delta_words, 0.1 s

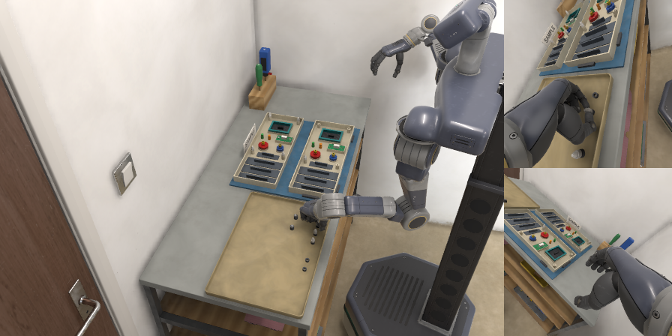R 475 997 1657, -21 97 -14, -98 -21 0, 66, tips 14 6 125, 21 87 126, 4 87 125, -12 88 122, -28 89 109. L 157 1217 1073, 0 100 0, 36 0 -93, 1, tips 18 -34 106, 19 -57 108, 6 -43 70, -9 -40 62, -21 -39 56. Base. Camera 1228, -3 66 75, 100 5 0

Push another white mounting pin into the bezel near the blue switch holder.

R right 0 open 1t500500500i500500500m500500500r500501500l501501500 L right 0 close 1t500494498i501506497m500500497r500500497l500500499 B500500500
